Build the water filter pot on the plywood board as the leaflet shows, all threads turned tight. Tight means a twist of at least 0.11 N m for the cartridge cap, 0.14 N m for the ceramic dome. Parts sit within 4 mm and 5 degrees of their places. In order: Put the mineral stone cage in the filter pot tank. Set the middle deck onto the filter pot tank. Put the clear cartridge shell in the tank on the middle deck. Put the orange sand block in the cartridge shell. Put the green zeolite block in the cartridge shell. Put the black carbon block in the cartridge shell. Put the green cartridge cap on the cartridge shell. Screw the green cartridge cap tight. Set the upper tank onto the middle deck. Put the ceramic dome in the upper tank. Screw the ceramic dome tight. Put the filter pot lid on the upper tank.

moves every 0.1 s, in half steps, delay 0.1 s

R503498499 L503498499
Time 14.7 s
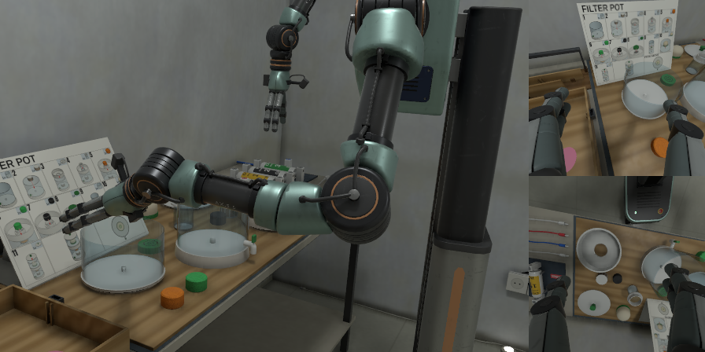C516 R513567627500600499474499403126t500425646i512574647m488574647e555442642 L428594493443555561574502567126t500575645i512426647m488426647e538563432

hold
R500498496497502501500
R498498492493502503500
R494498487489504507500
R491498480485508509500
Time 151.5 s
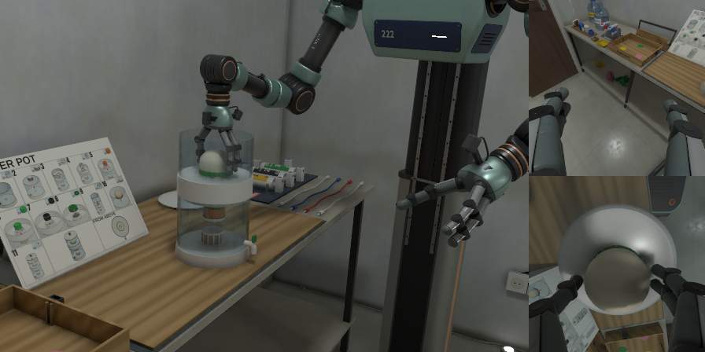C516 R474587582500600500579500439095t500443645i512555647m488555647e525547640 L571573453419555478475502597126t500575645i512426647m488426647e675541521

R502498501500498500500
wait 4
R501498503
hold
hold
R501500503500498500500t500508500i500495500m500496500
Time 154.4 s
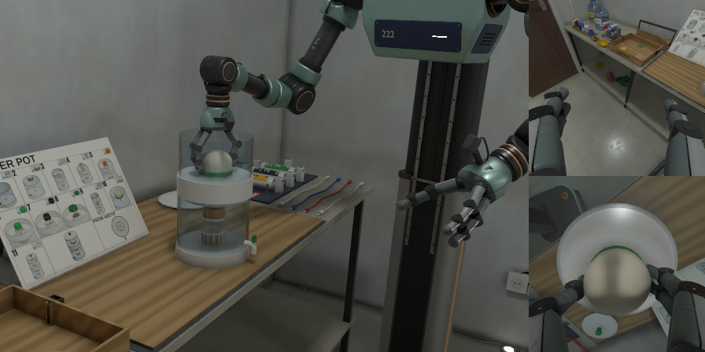C516 R474587582500600500407500464074t500454645i512545646m488545646e525547640 L571573453419555478475502597126t500575645i512426647m488426647e675541521

R501502503500618500500
R501500503499616502500
R501500503500616500500
R501502503500618500500
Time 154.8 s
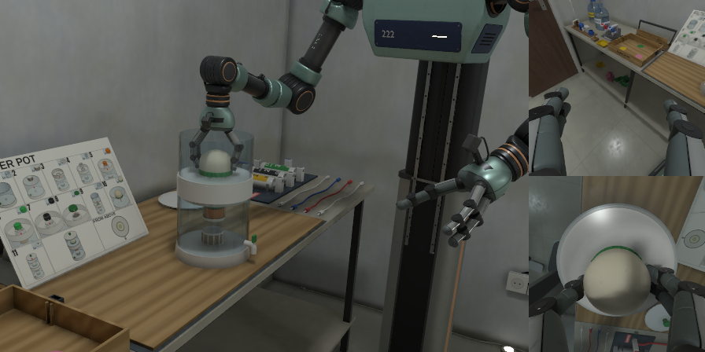C516 R474587582500600500406500535074t500454645i512545646m488545646e525547640 L571573453419555478475502597126t500575645i512426647m488426647e675541521

R501502503500616500500
R501500503499618502500
R501500503500618500500
R501502503500618500500
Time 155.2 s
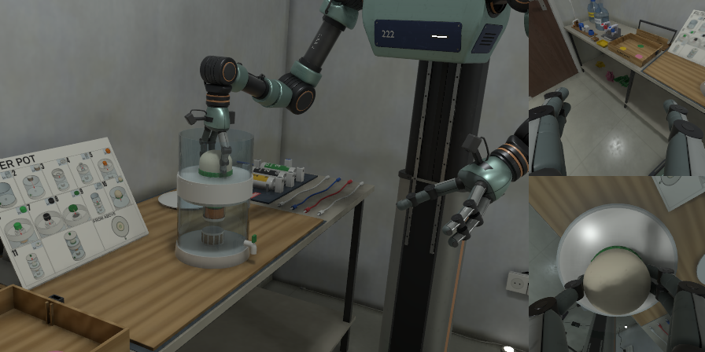C516 R474587582500600500460500592074t500454645i512545646m488545646e525547641 L571573453419555478475502597126t500575645i512426647m488426647e675541521

R501500503500616500500
R501500503500598500500
R501500503500576500500
R501500503500546500500
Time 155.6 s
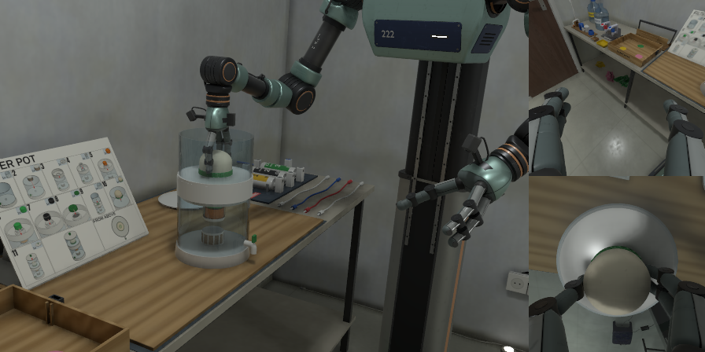C516 R474587582500600500533500594074t500454645i512545646m488545646e525547641 L571573453419555478475502597126t500575645i512426647m488426647e675541521

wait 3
Rt500517498i500486499m500486499
Rt500499500i500500501m500500501
R501498503t500499500i500501500m500501500
R501498503500496500500t500498500i500503500m500503500
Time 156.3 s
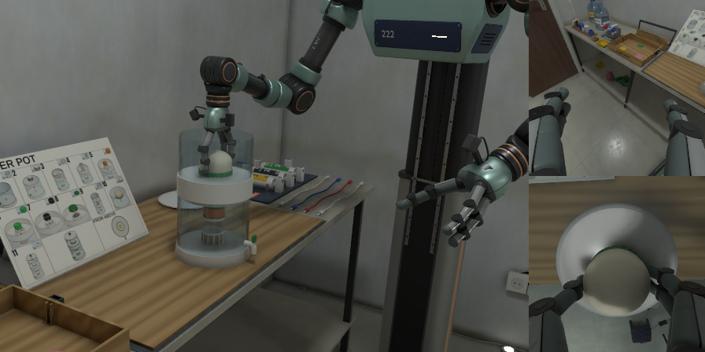C516 R474587582500600500546500589077t500451645i512546647m488546647e525547640 L571573453419555478475502597126t500575645i512426647m488426647e675541521

R501498503500474500500t500498500i500504500m500504500
R501496503500446500500t500493500i500508500m500508500
R502496501500416500500t500492500i500508500m500508500
R502496501500396500500t500495500
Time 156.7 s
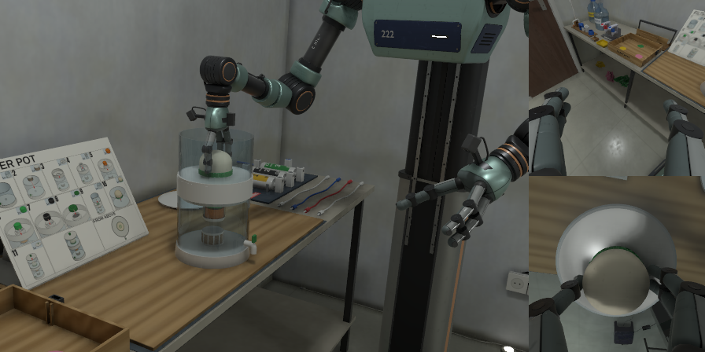C516 R474587582500600500522500598088t500447645i512552647m488552647e525547641 L570573453419555478475502597126t500575645i512426647m488426647e675541521

R502498501500388500500
R501498503500382500500
R501498503498384499500
R501498503498384499500
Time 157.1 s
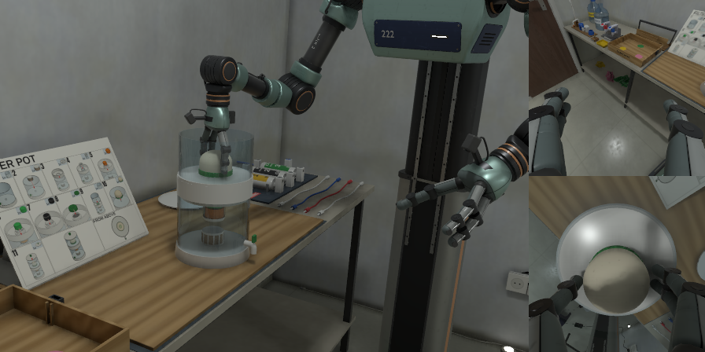C516 R474587582500600500446500584095t500443645i512555647m488556647e525547640 L571573453419555478475502597126t500575645i512426647m488426647e675541521

R502498501500384500500
R502500501500384500500
R502498501500384500500
R501498503500384500500
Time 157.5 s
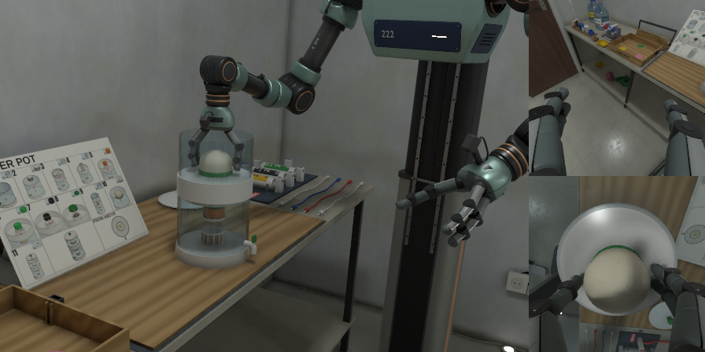C516 R474587582500600500402500519095t500443645i512555647m488556647e525547640 L570573453419555478475502597126t500575645i512426647m488426647e675541521

R501498503500386500500
R501498503500384500500
R502498501500382500500
R502498501500386500500
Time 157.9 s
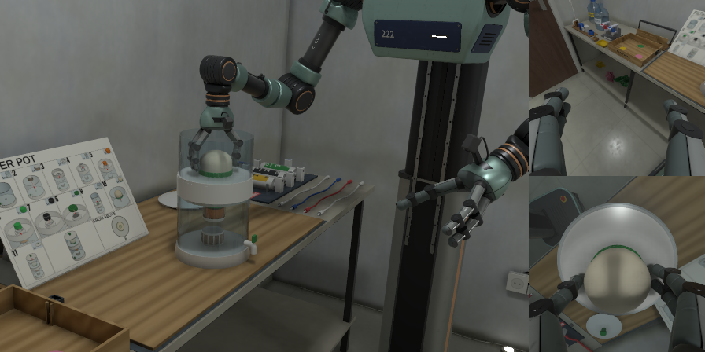C516 R474587582500600500418500442095t500443645i512555647m488556647e525547640 L570573453419555478475502597126t500575645i512426647m488426647e675541521

R502498501498384499500
R501498503500386500500
R501500503500384500500
R502500501500382500500
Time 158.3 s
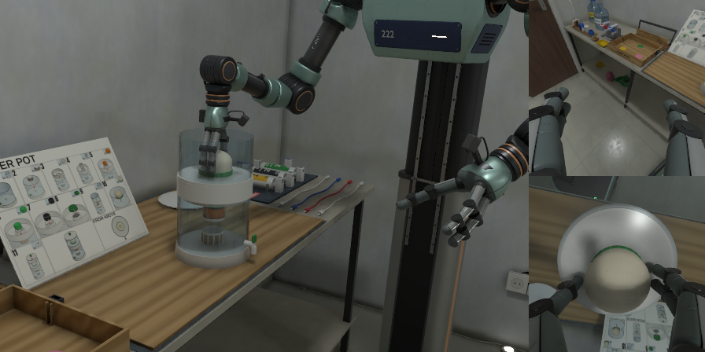C516 R474587582500600500486500401095t500443645i512555647m488556647e524547641 L570573453419555478475502597126t500575645i512426647m488426647e675541521

R502498501500386500500
R502498501500390500500
R501498503500410500500
R501498503500438500500
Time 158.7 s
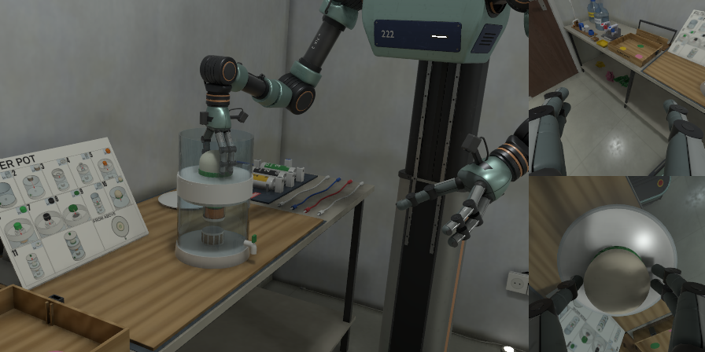C516 R474587582500600500559500420095t500443645i512555647m488556647e525547640 L570573453419555478475502597126t500575645i512426647m488426647e675541521

R501498503500466500500
hold
hold
R502498501500500500500
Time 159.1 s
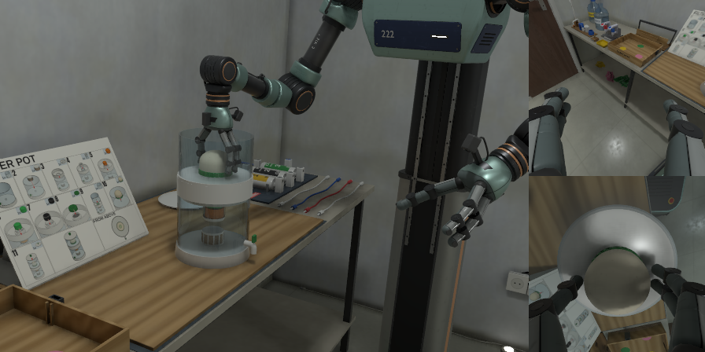C516 R474587582500600500575500434095t500443645i512555647m488556647e525547640 L570573453419555478475502597126t500575645i512426647m488426647e675541521

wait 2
R501498503500498500500t500508500i500496500m500496500
R501498503500494500500t500509500i500495500m500495500
Rt500507500i500495500
Rt500501500i500495500m500495500
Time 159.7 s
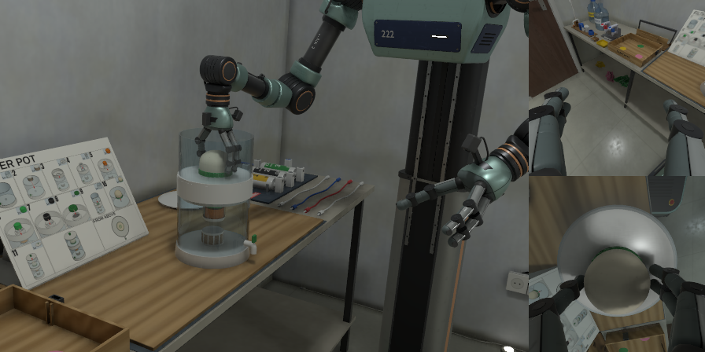C516 R474587582500600501577500436084t500451645i512552647m488552647e525547640 L570573453419555478475502597126t500575645i512426647m488426647e675541521

Rt500495500i500495500m500495500
Ri500495500m500495500
R502498501500504500500i500495500m500495500
R502498501500510500500i500495500m500495500
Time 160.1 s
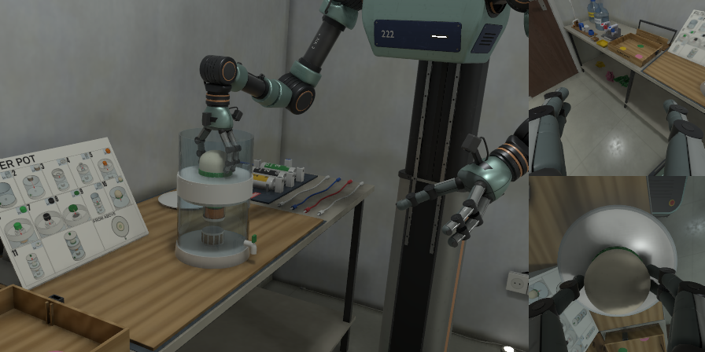C516 R474587582500600501577500436083t500447645i512547647m488547647e525547640 L571573453419555478475502597126t500575645i512426647m488426647e675541521

R501500503499532502500t500503500i500499500m500499500
R499502502499556502500t500512500i500495500m500495500
R499502502500582500500t500523499i500487499m500487499
R499502502500602500500t500531496i500478497m500477497
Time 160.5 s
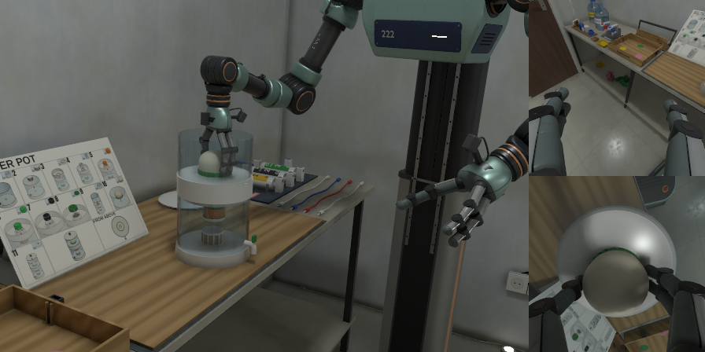C516 R474587582500600500556500417076t500451645i512544647m488545647e525547640 L571573453419555478475502597126t500575645i512426647m488426647e675541521

R501502503500612500500t500531495i500476497m500475497
R501502503500612500500t500533494i500473496m500472496
R501502503500614500500
R500502504500614500500
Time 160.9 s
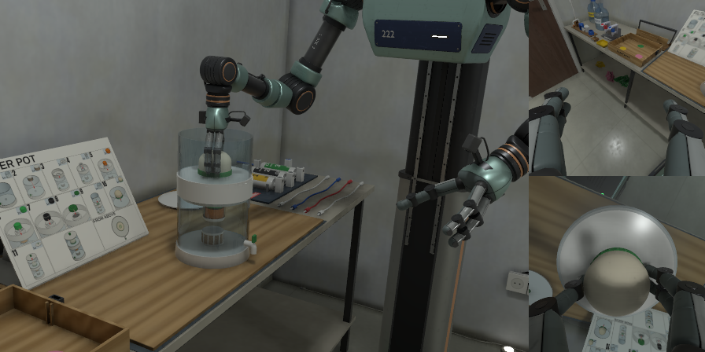C516 R474587582500600500482500402074t500454645i512544646m488545646e525547640 L571573453419555478475502597126t500575645i512426647m488426647e675541521

R500502504500614500500
R501502506500614500500
R501502506500614500500
R502502504500612500500
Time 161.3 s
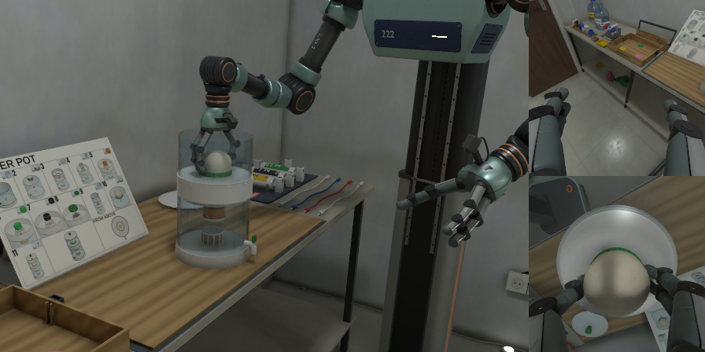C516 R474587582500600500418500443073t500454645i512544646m488545646e525547640 L571573453419555478475502597126t500575645i512426647m488426647e675541521

R502502504500616500500
R502502504500614500500
R502502504500614500500
R504502505500614500500
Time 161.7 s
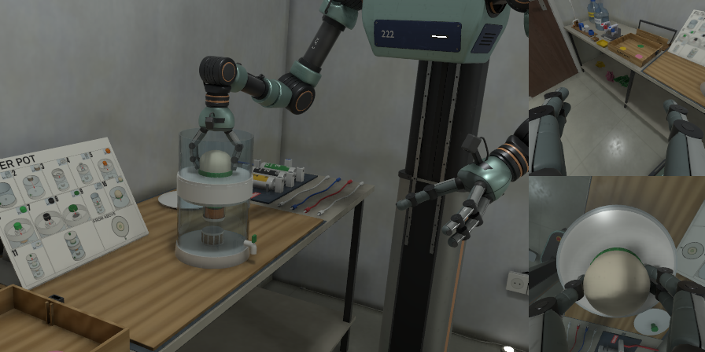C516 R474588582500600500402500519073t500454645i512544646m488545646e525547640 L570573453419555478475502597126t500575645i512426647m488426647e675541521

R504502505500614500500
R504502505500614500500
R505502503500612500500
R505502503500614500500
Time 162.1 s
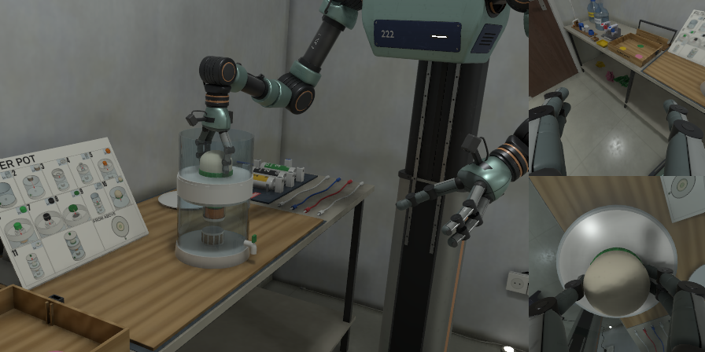C516 R473588582500600500445500584073t500454645i512544646m488545646e525547641 L570573453419555478475502597126t500575645i512426647m488426647e675541521

R506502501500612500500
R504502500500612500500
R504502500500598500500
R504502500500576500500
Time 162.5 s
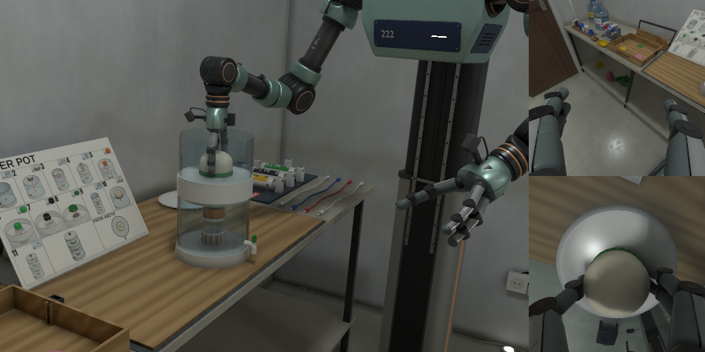C516 R474588582499600500520500598073t500454645i512544646m488545646e525547641 L570573453419555478475502597126t500575645i512426647m488426647e675541521

R504502500500544500500
hold
hold
hold
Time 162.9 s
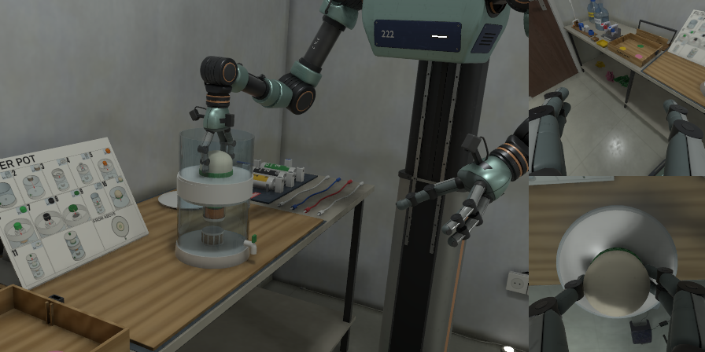C516 R474588582499600500546500589074t500453645i512544646m488545646e525547641 L570573453419555478475502597126t500575645i512426647m488426647e675541521

R502500501t500517499i500486499m500485499
R502500501500500500500t500499500i500499500m500500501
R502498501t500499500i500501500m500501500
R502498501500496500500t500498500i500503500m500502500
R503498502500472500500t500497500i500503500m500503500
R504498500500444500500t500493500i500508500m500507500
R504498500500414500500t500492500i500509500m500508500
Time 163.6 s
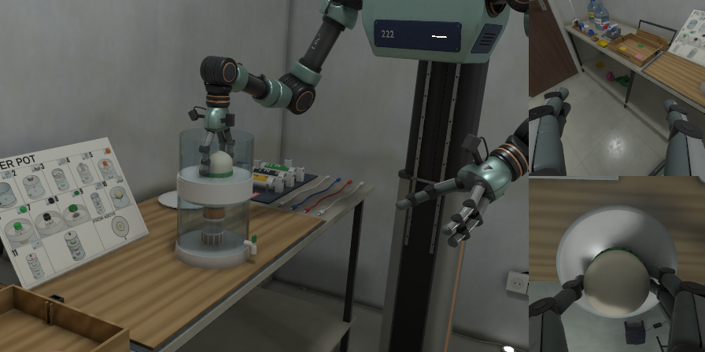C516 R474588582499600500535500594081t500449645i512547647m488548647e525547641 L570573453419555478475502597126t500575645i512426647m488426647e675541521

R503498502500396500500t500495500
R501498503500388500500
R501498503500386500500i500501500
R502498501501384498500
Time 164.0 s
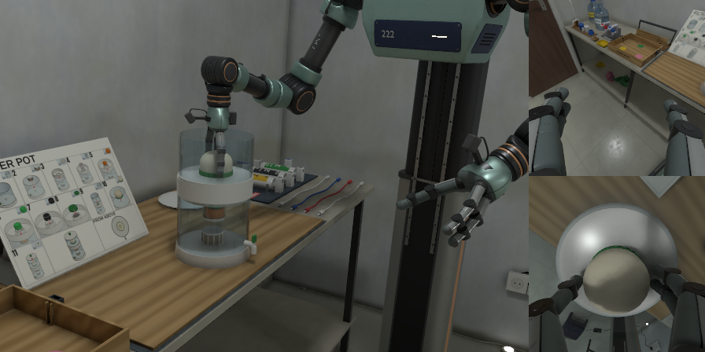C516 R474587582499600500464500593095t500444645i512555647m488555647e525547641 L571573453419555478475502597126t500575645i512426647m488426647e675541521

R502498501500386500500
R502498501500384500500
R501498503500384500500
R501498503500384500500
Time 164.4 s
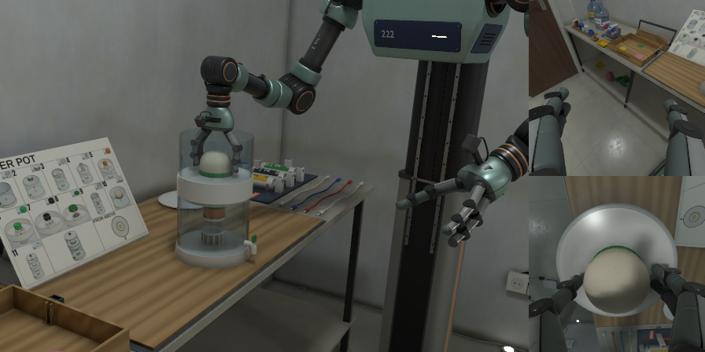C516 R474587582500600500408500539095t500443645i512555647m488555647e525547641 L570573453419555478475502597126t500575645i512426647m488426647e675541521

R501498503500384500500
R501498503500384500500
R502498501500386500500
R502500501500384500500
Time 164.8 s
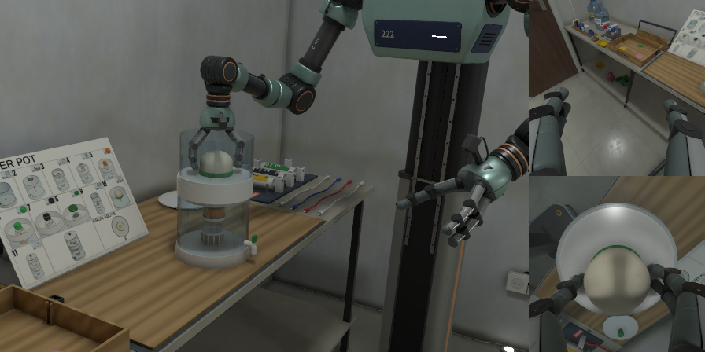C516 R474587582500600500408500460095t500443645i512555647m488555647e525547641 L570573453419555478475502597126t500575645i512426647m488426647e675541521

R502500501500386500500
R501498503500384500500
R501498503500384500500
R501498503500382500500
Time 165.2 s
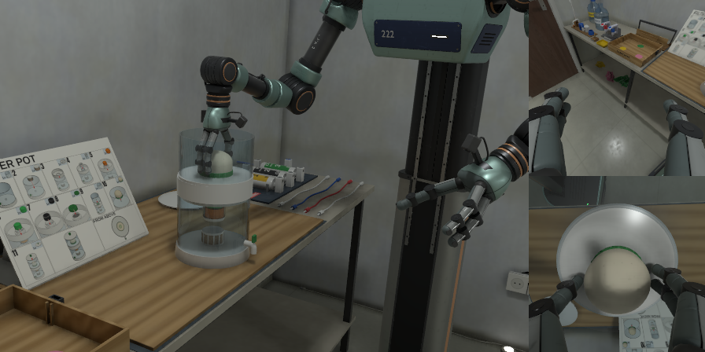C516 R474587582500600500465500406095t500443645i512555647m488555647e525547641 L571573453419555478475502597126t500575645i512426647m488426647e675541521

R502498501500384500500
R502498501500386500500
R502498501500390500500
R501498503500408500500
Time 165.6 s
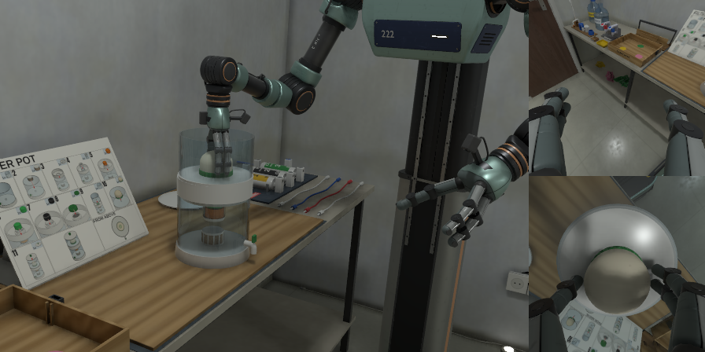C516 R474587582500600500543500410095t500443645i512555647m488555647e525547641 L570573453419555478475502597126t500575645i512426647m488426647e675541521

R501498503500434500500
R501498503500466500500
hold
hold
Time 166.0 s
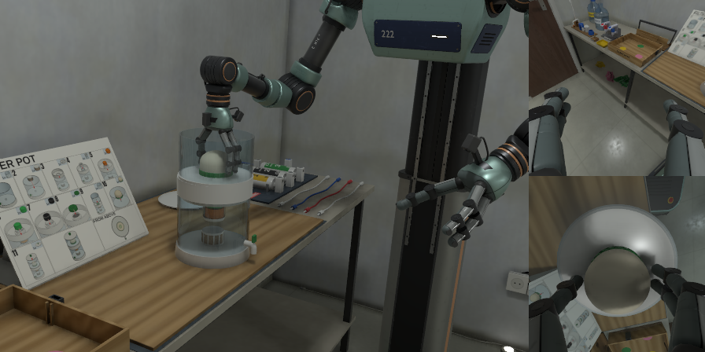C516 R474587582500600500575500434095t500443645i512555647m488555647e525547641 L570573453419555478475502597126t500575645i512426647m488426647e675541521

hold
R502498501500498500500t500506500i500495500m500496500
R502498501500494500500
Ri500495500m500496500
Ri500495500m500495500
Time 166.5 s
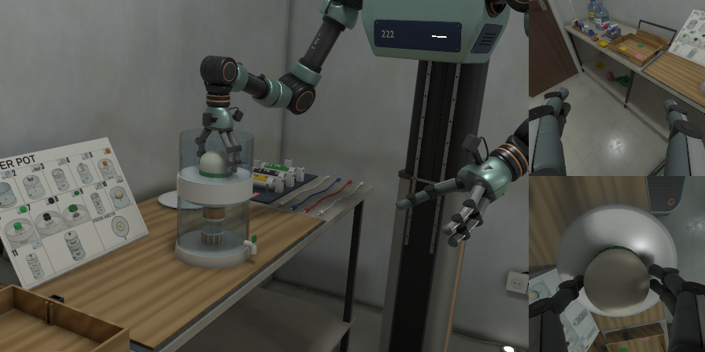C516 R474587582500600500577500436086t500448645i512551647m488552647e525547641 L570573453419555478475502597126t500575645i512426647m488426647e675541521

Ri500495500
Rt500502500i500495500m500495500
R501500503500504500500t500503500i500495500m500495500
R501500503500510500500t500504500i500495500m500495500
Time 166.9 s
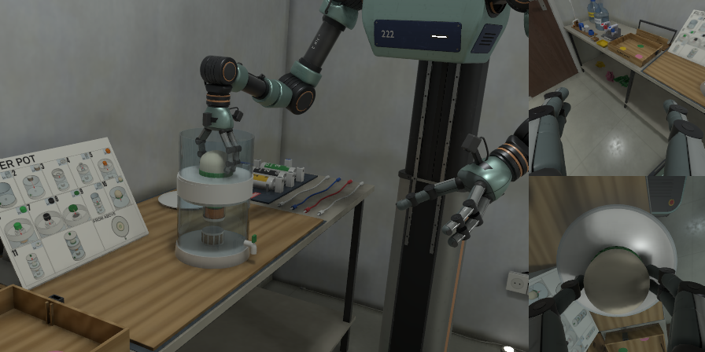C516 R474587582500600500576500436080t500450645i512546647m488547647e525547640 L570573453419555478475502597126t500575645i512426647m488426647e675541521

R501500503500532500500t500499500i500499500m500500499
R501500503500556500500t500514500i500489500m500489500
R499502502500582500500t500530496i500477498m500477498
R498502503500600500500t500541490i500468494m500468495
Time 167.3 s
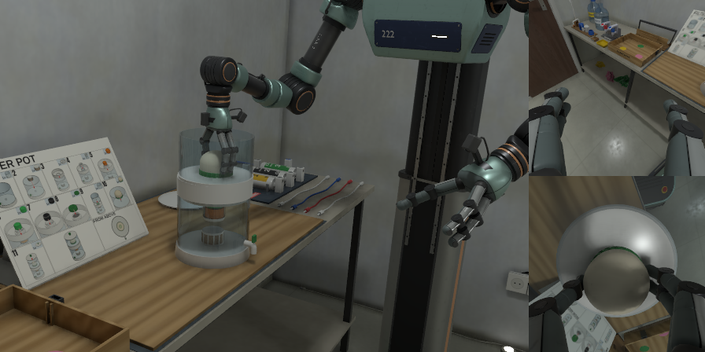C516 R474587582500600500556500417076t500452646i512545647m488545646e525547640 L571573453419555478475502597126t500575645i512426647m488426647e675541521

R498502503500610500500i500468494
R498502503500610500500t500542489i500465493m500466494
R498502503502612501500t500541489m500466493
R497502505502610501500
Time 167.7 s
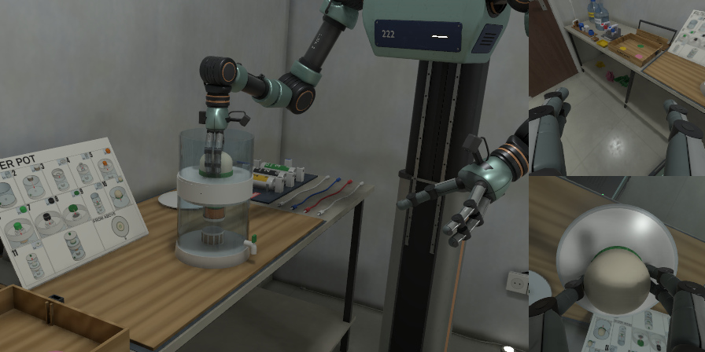C516 R474588582501600500483500401074t500454645i512544647m488545646e525547641 L571573453419555478475502597126t500575645i512426647m488426647e675541521

R497502505500610500500
R497502505500610500500
R498504503500610500500
R499506502500610500500
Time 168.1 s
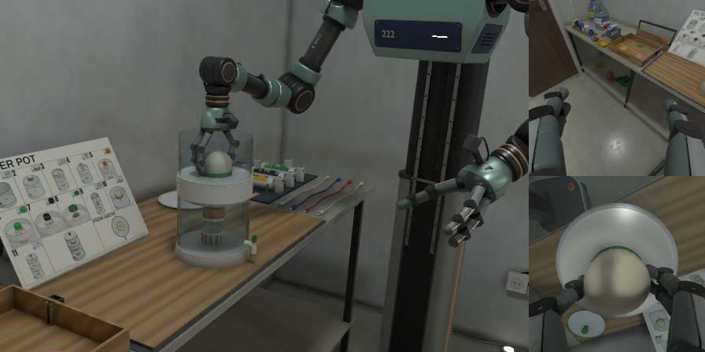C516 R474588582500600500420500440074t500454645i512544647m488545646e524547641 L571573453419555478475502597126t500575645i512426647m488426647e675541521

R501510503500612500500
R501512503501610498500
R500512504501610498500
R500512504501608498500
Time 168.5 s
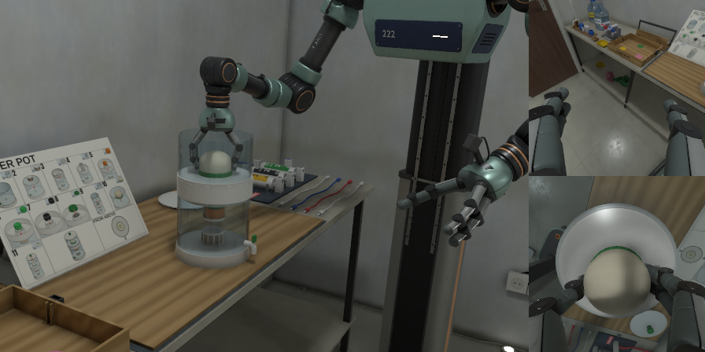C516 R474588582500600499401500514074t500454645i512544647m488545646e524547641 L571573453419555478475502597126t500575645i512426647m488426647e675541521

R500512504501610498500
R501512503501612498500
R501512503500612500500
R501512503500608500500
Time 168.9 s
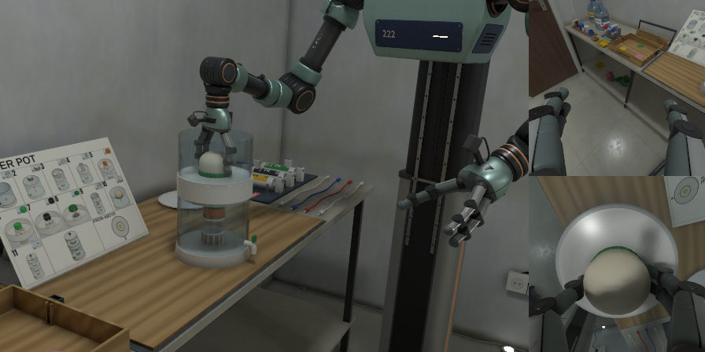C516 R474588582499600500438500578074t500454645i512544646m488545646e524547641 L571573453419555478475502597126t500575645i512426647m488426647e675541521

R501512503498586499500
R500512504499556497500
R501512506501528498500
R501512506501512498500
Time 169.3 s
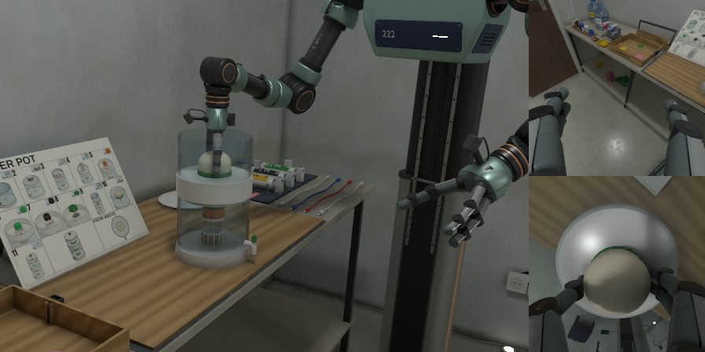C516 R473588582499600500485500599074t500454645i512544646m488545646e525547641 L571573453419555478475502597126t500575645i512426647m488426647e675541521

R504512505
hold
Rt500532494i500474496m500474497
R502508504t500511500i500491500m500491500
R502504504t500499500i500501500m500501500
R501502503500500500500t500498500i500502500m500502500
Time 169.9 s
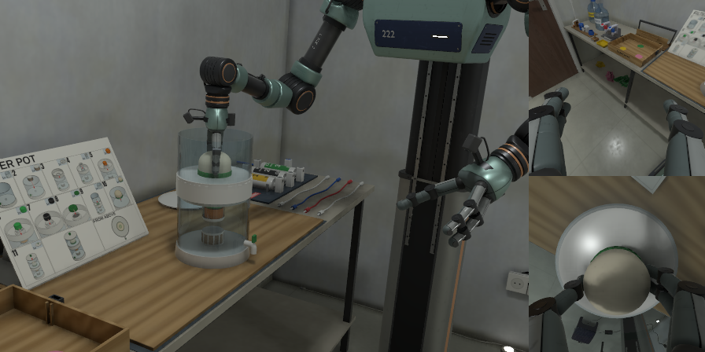C516 R473588582499600500487500599075t500452645i512545647m488545646e525547640 L571573453419555478475502597126t500575645i512426647m488426647e675541521

R501500503t500497500i500503500m500503500
R502496501t500497500i500504500m500504500
R502492501t500492500i500509500m500509500
R502480501499500502500t500493500
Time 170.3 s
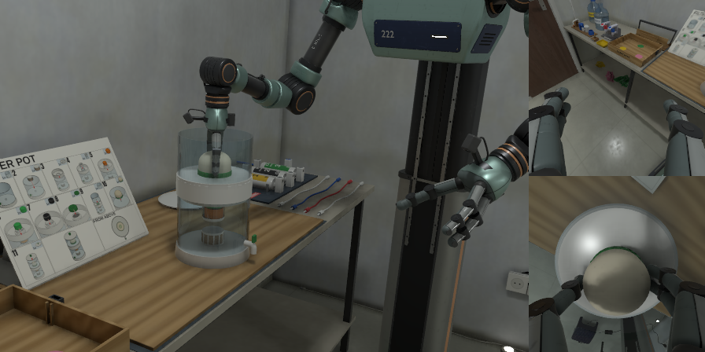C516 R473588582499600500487500599083t500448645i512549647m488549646e525547641 L570573453419555478475502597126t500575645i512426647m488426647e675541521

R499466502496500502500t500496500m500505500
R498444503492500505500
R496424502490502508500
R487404502487504510500
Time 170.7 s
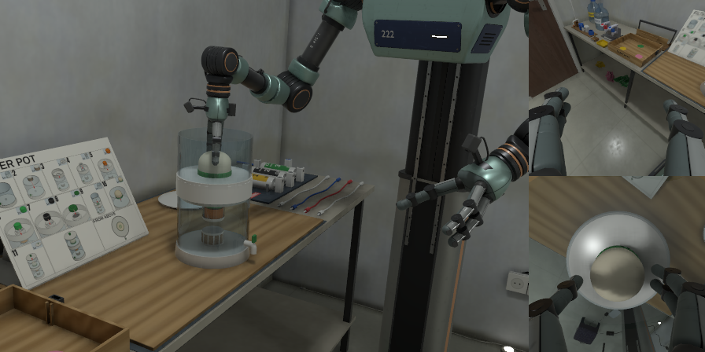C516 R473579582496600497487503599095t500443645i512555647m488555647e523546642 L570573453419555478475502597126t500575645i512426647m488426647e675541521

R474396505485506512500
R452408525490510513500
R436434547496514510500
R424462571500514507500
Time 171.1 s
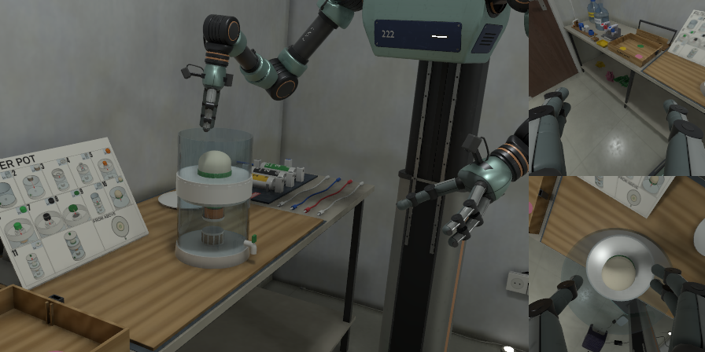C516 R465561585487599490492509599095t500443645i512555647m488555647e512538650 L571573453419555478475502597126t500575645i512426647m488426647e675541521

R425492583503512507500
R427516591504512505500
R437532591504512505500
R448548588504512505500
